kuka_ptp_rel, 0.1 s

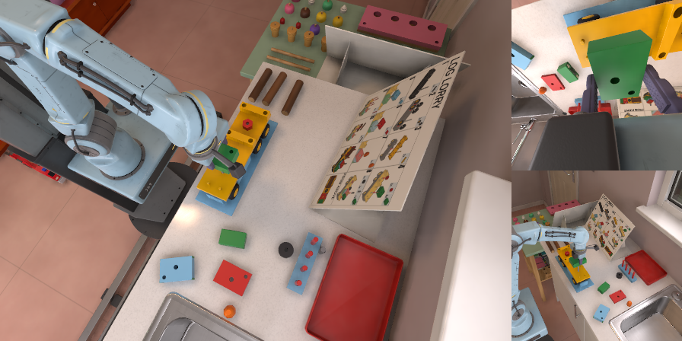R joints -23 10 -22 107 -17 76 157, 471 28 180, 0 0 -100, -2 100 0, 57. Torso joints 484. Base. Camera 709 -151 769, -21 32 -92, 90 42 -6

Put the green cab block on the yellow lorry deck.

PTP_REL {A1 0.08, A2 0.60, A3 0.03, A4 0.94, A5 0.93, A6 -1.83, A7 0.36}
GRIP(47.0)
